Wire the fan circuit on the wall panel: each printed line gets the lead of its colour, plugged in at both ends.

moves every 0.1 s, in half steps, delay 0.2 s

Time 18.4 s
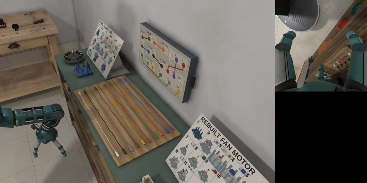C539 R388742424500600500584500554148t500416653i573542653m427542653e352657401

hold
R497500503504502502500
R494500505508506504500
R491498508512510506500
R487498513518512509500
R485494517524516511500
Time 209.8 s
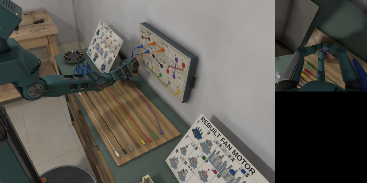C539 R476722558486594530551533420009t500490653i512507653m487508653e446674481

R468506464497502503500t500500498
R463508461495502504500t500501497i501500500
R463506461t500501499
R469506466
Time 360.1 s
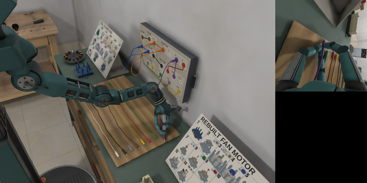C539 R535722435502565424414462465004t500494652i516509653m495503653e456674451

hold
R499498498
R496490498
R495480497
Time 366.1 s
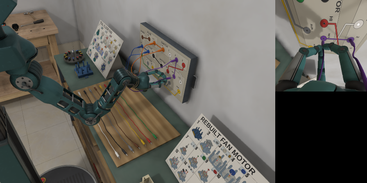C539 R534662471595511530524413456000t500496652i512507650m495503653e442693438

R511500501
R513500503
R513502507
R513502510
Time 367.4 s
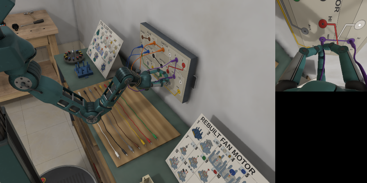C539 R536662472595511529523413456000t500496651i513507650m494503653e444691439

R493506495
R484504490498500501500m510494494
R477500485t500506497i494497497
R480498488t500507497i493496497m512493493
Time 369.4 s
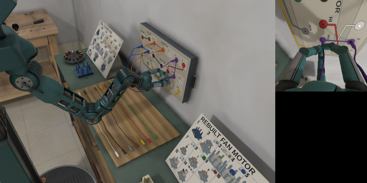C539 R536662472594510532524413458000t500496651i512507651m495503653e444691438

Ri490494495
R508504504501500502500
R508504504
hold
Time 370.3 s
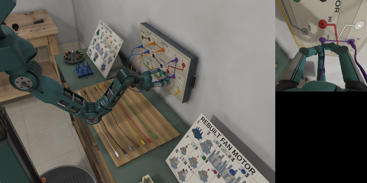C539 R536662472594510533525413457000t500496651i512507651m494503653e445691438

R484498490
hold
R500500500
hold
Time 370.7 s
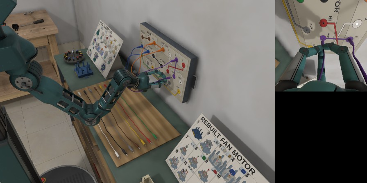C539 R533662470594510533525413457000t500496651i512507651m494503654e443693437

hold
hold
R501500502500506500500
R504500505500514500500
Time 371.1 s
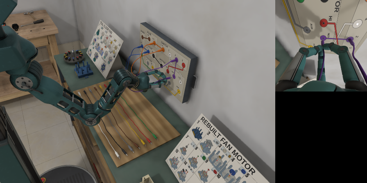C539 R533662470594511532525413457000t500496651i512507651m494503654e443693437

R505502509498516501500
R505502509498516501500
R508500509
R511498507500504500500
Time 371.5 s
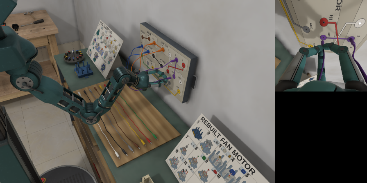C539 R534662471596511524521413455000t500496651i512507651m494503654e442693439

R513500503
R513500500
R514502504
R515502509
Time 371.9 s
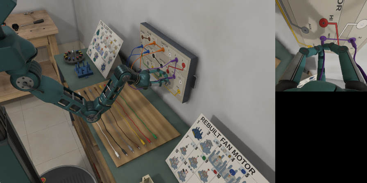C539 R535662472597511521520413455000t500496651i512507651m494503654e443692442

R514504511t500507497i493496497m513492492
Rt500504499i497498499m509495494
R515508509
hold
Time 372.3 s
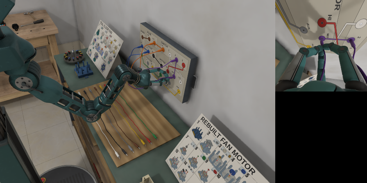C539 R536661472597511521519413454000t500497651i512507650m494503654e443691442

hold
R504508502m511494494
R493508495
R486506489
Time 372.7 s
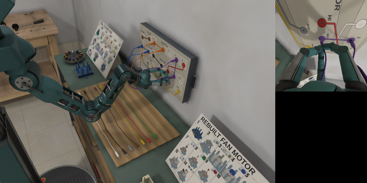C539 R536661472597511521519413455001t500497651i513507651m492505654e443691442

R479500486i496498498m513493493
R481498489t500505497i495497498m513493493
Rt500506496i494496497m514492492
Rt500507496i493496497m516491491
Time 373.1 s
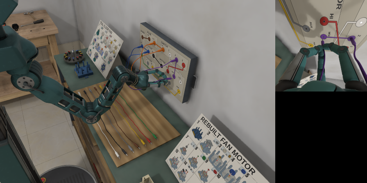C539 R533662470597511521520413455001t500497652i512507651m493504654e442693441

Rt500508495i492495495m517490489
Rt500509495i491495495m518490488
Rm517490489
Rt500509495m518490488
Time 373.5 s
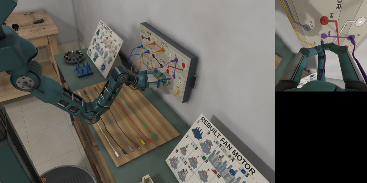C539 R532663470597511521520413455000t500497651i511507651m493504654e441693440

Ri490494494
hold
R501502502502500496500
R501502502505500491500
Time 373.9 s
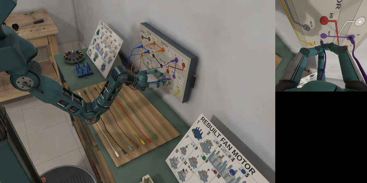C539 R532662470597511521520413455000t500498651i511507651m493504654e441693440

R500504503509500485500
R501506504511500481500
R504508505512500480500
R504508505511502481500
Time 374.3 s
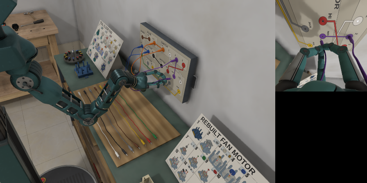C539 R533663470598503521513414451000t500498651i511507651m493504654e438696440

R503506503509502485500
R500504503507500489500
hold
hold
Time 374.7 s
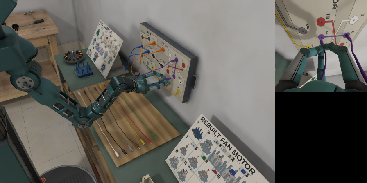C539 R533663471597489520502416445000t500499650i511507651m493504654e432700438

hold
hold
hold
R504502505505506491500
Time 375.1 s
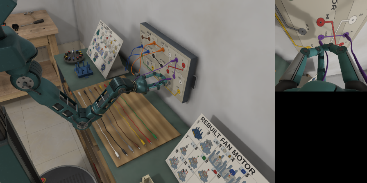C539 R533664471597488520501417444000t500500650i510506650m493504654e430701438

R508504509510512484500
R508506509510514484500
R505504509509512485500
hold
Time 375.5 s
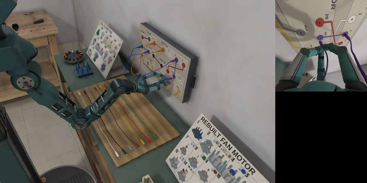C539 R534664472597480514492420441000t500499650i510506650m492505655e428702439

hold
hold
hold
R500502500
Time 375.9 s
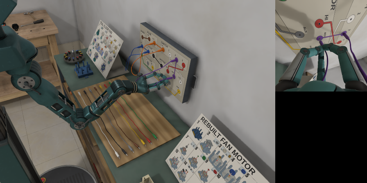C539 R535664473596475510486422439000t500499650i510506650m492505655e426703440

hold
R500500500
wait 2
R501496502
R500494503
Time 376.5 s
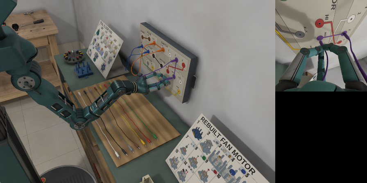C539 R535664473596475510486422439000t500499650i510506650m492505655e426703440

R501496504
R504500505
R505500503t500506497i493496496m518489488
R507500502t500502499i498499499m513493492
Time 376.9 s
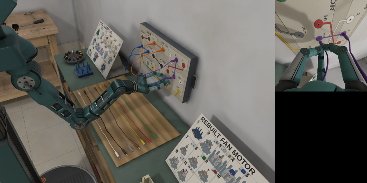C539 R535664473596475510486422439000t500499650i510506650m492505655e426703440

Rm513493493
Rt500502499
Rt500503499m514492492
Rt500504498i495497498m515491491
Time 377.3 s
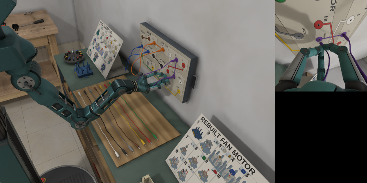C539 R536664474596475510486422439000t500499650i511506650m491505655e427703440

Rt500505497i494497497m516491490
Rt500506497i493496496m517490489
Rt500506497i492496496m519489489
Rt500507496i491495495m519489487
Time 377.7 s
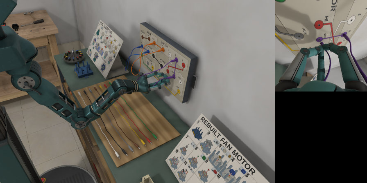C539 R536664474596475510486422439000t500499651i511506650m491505655e427703440

Rm520488487
hold
R497500503
R498502504
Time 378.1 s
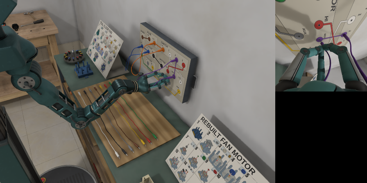C539 R536664474596475510486422439000t500499650i510506650m492505655e427703440

R498502504
R497502503
R500500503
R503500503
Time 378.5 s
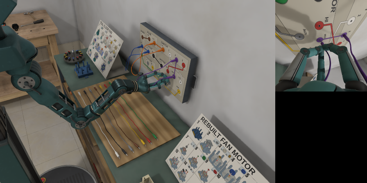C539 R536664474596475510486422439000t500499650i510506650m492505655e427703441

R505500503
R505500503
R507498505
R505498503
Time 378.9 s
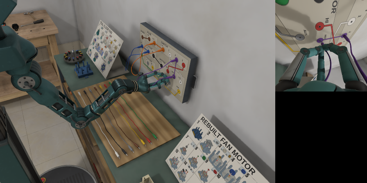C539 R536664475596475510486422439000t500499650i510506650m492505655e427703441

hold
hold
hold
hold
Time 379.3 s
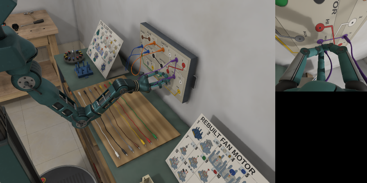C539 R537664475596475510486422439000t500499650i510506650m492505655e428702441

hold
hold
R500502500495500497500
R500502500491500495500
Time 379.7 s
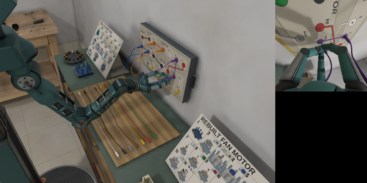C539 R537664475596475510486422439000t500499650i510506650m492505655e428702441

R502504499485500491500
R503504497481500489500
R502504496477500485500
R502502496475500485500
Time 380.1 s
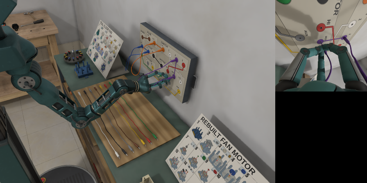C539 R537664475595472511483419444000t500499650i510506650m492505655e427703441

R502504496472500484500
R503504495472502484500
R503504495473502483500
R503504495473500483500
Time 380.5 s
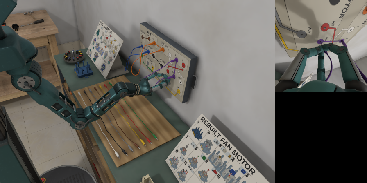C539 R537665475592465517474412460000t500499650i510506650m492505655e426703440

R502504496472500484500
R502502496472500484500
R503502495473500483500
R503502495473500483500
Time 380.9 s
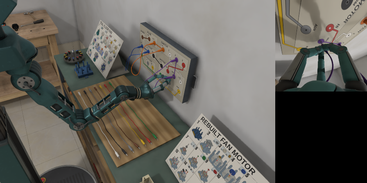C539 R538665474588459525464409479000t500499650i510506650m492505655e425704439

R503502495472500484500
R503500495473500486500
R503500495476500486500
R502500496480500488500
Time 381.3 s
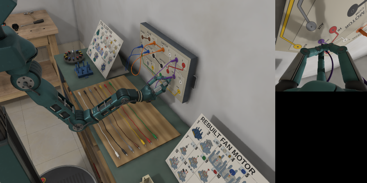C539 R538666473583455534453412497000t500499650i510506650m492505655e425704437

R500500497485500491500
R500500497489500493500
hold
hold
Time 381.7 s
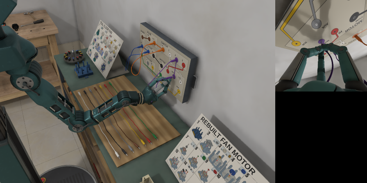C539 R539666472579454541446416510000t500499650i510506650m492505655e425704436

hold
hold
hold
Rt500494501i503502502m497502500
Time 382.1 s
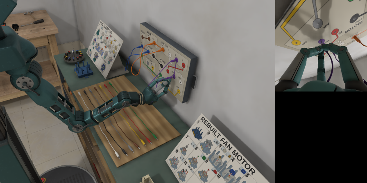C539 R539666472578454542445417512000t500499650i510506650m492505655e425704436

hold
Rt500493502i503502502m497502500
Rm497502500
Rt500498501m497502500
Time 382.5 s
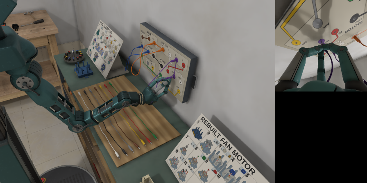C539 R539666472578454542445417512004t500496651i512507651m490506655e425704436

Rm497502500
Rm497502500
Rm497502499
hold
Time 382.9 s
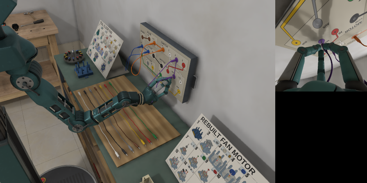C539 R539666472578454542445417512010t500492652i513508652m487508655e425704436

Rm500500499
Rm502499498
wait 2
R500496500495500507500
R500494503492500512500
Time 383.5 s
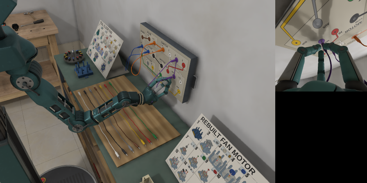C539 R539666472578454542445417512010t500492652i513508652m486508653e425704436

R500492503490500516500
R500492503490500516500
R501492502490500516500
R501492502491500518500
